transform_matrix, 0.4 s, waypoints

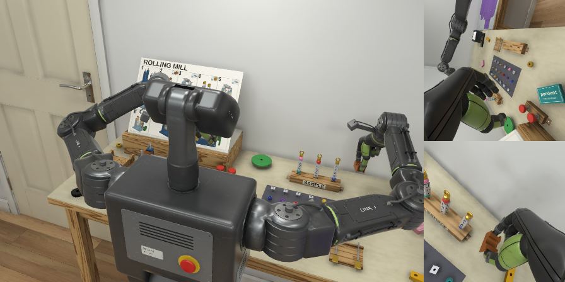R 601 -386 128, -10 5 -99, 97 21 -9, 15, tips 15 27 124, 16 68 125, 6 45 63, -10 43 56, -22 42 51. L 410 102 228, 47 -21 -86, 40 92 -1, 40, tips 15 -19 124, 21 -74 125, 4 -75 125, -12 -75 122, -28 -77 109. Base. Camera -545 -265 821, 81 29 -51, 35 -94 2
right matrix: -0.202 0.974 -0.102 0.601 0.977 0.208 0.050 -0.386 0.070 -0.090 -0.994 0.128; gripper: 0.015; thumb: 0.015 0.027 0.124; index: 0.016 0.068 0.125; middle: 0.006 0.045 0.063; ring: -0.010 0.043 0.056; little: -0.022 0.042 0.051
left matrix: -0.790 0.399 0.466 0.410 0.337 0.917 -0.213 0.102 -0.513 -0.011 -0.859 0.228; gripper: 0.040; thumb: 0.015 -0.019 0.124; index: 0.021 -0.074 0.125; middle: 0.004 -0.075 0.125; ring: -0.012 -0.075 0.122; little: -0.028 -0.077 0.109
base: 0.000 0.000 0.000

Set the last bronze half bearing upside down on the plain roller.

right matrix: -0.125 0.959 -0.255 0.579 0.974 0.168 0.153 -0.354 0.190 -0.230 -0.955 0.225; gripper: 0.000; thumb: 0.017 0.045 0.119; index: 0.018 0.050 0.120
left matrix: -0.389 0.640 0.663 0.368 0.446 0.760 -0.472 0.046 -0.806 0.112 -0.581 0.259; middle: 0.004 -0.074 0.125
